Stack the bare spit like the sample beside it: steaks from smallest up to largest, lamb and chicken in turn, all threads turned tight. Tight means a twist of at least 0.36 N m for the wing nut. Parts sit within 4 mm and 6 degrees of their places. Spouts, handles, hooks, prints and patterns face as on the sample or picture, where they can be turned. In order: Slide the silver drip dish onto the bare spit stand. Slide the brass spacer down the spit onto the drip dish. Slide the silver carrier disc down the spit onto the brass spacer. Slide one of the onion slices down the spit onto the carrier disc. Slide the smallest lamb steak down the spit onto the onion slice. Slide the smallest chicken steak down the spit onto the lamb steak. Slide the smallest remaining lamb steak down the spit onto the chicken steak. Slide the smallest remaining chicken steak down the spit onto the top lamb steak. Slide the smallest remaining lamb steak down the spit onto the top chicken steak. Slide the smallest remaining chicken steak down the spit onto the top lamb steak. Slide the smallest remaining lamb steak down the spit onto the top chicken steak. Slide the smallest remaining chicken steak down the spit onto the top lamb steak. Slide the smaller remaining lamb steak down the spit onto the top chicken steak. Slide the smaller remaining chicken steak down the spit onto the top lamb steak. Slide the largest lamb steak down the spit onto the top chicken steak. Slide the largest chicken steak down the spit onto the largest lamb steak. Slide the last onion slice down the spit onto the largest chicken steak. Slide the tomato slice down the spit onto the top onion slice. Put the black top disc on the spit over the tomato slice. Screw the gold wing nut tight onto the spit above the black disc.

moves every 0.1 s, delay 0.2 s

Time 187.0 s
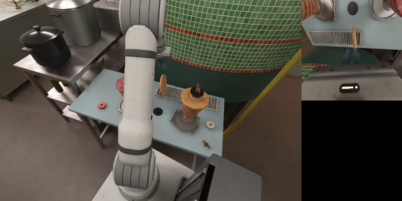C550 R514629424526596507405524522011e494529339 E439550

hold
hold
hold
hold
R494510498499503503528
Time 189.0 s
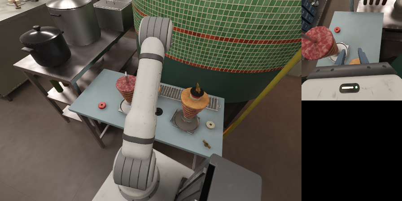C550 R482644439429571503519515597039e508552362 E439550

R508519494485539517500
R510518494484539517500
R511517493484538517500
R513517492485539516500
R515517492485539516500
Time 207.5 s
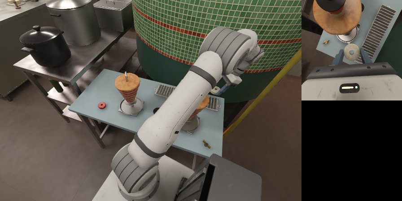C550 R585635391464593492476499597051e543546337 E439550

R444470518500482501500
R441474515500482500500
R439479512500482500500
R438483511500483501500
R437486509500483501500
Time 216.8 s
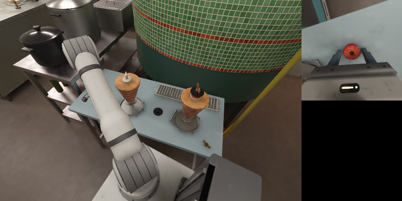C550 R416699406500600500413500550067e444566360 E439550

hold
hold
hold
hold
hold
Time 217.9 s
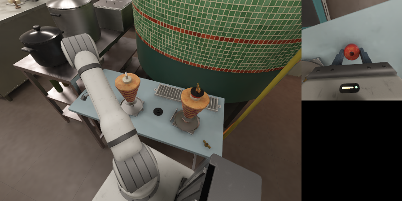C550 R416691406500600500413500550048e447558356 E439550

R509452499
R505477500
hold
hold
R500499500
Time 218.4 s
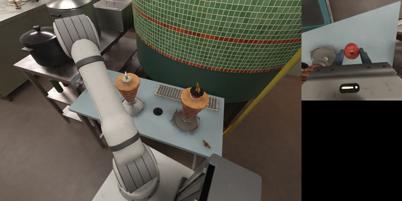C550 R419669406500600500413500550049e452546349 E439550

R501493500
R500481500
R502467500
R509452500
R517444501
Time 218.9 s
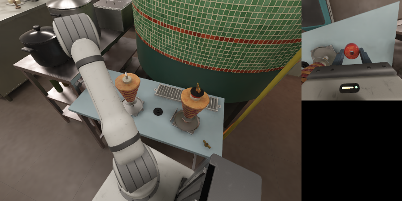C550 R419664406500600500413500550049e455543346 E439550

R526442501
R533445501500499500500
R538448500500497500500
R542452500500495500500
R547456500499493499500
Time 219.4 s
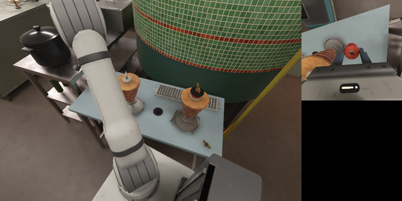C550 R431635406500600500413500549049e468529334 E439550

R551463499499492499500
R556472498500491500500
R554484497500492500500
R543499498
R527509499
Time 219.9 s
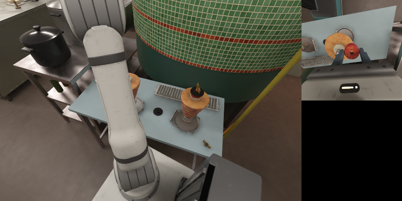C550 R458616406499600500407499536049e481521323 E439550

R512508500500499499500
hold
hold
hold
R500500500
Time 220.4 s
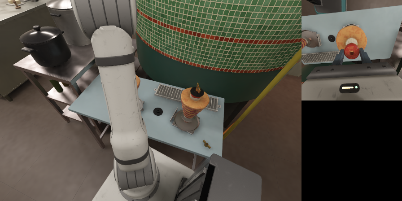C550 R468618405500600500406500533049e483521323 E439550

hold
R500503499
R500507499
R500511499
R500514500
R500516501
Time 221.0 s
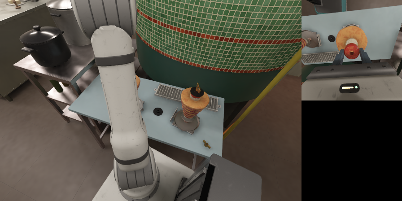C550 R468620405500600500406500533049e483521324 E439550

R500516500500501500514
R500511500
R500504500500500500500
R500501500
hold
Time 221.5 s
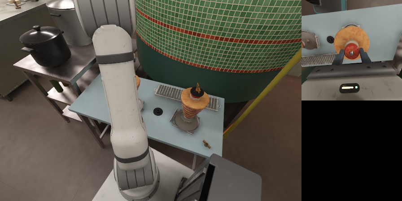C550 R468627405500600500406500534057e483522327 E439550

hold
R500492500
R500485500500500500464
R500486500
R501492500
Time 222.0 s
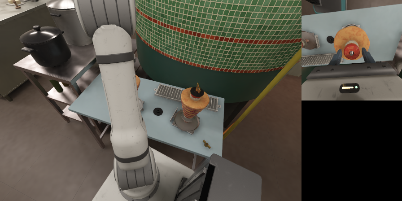C550 R468625405500600500406500534063e483522326 E439550

hold
hold
hold
hold
hold
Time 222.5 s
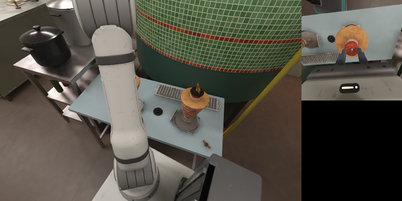C550 R468622405500600500406500534027e483521325 E439550

hold
R500506499
R500511499
R500513500
R500512500
R499512500
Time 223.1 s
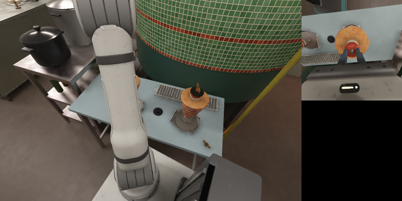C550 R468625405500600499406500534027e483522326 E439550

R499511500
R499507500
hold
hold
R500492500
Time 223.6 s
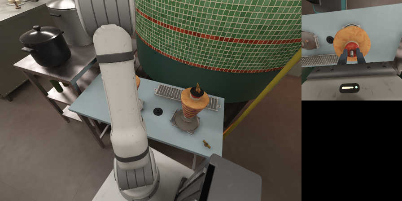C550 R468629405500600500406500534027e482523328 E439550

R500482500
R501473500
R504472500
R520477497
R539487495500500500513
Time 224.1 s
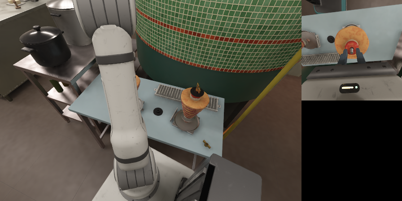C550 R468620405500600500406500534027e483521324 E439550

R550505493499500500500
R551523494497500501500
R546537495493500502500
R542544494489500503500
R536549494487500504500
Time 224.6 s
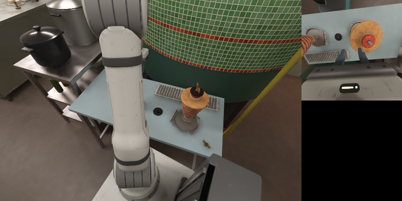C550 R489623402498600497406500534040e491521325 E439550

R532552495487500505500
R528554495487500505500
R524555494488500504500
R520557494490500503500
R518558495492500503500
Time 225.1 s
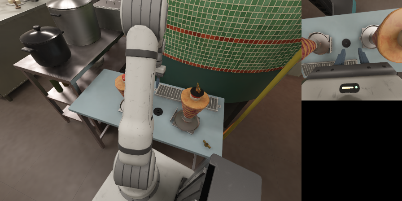C550 R507650399490596473406499534040e502536348 E439550

R514558496
R510557495
R505547494
R502534495
R501517498
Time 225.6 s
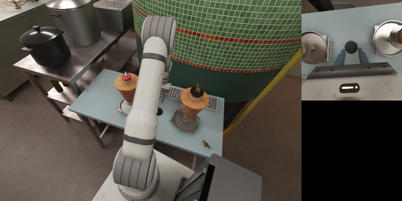C550 R514681397486592464406499534040e510555364 E439550

R500505499
hold
hold
hold
hold
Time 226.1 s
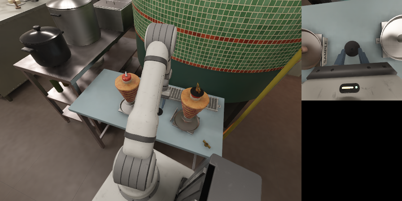C550 R515687396487593465406499534040e510557366 E439550

R499507499
R499515498
R499519497
R499519496
R499516497
R499511498500500500479
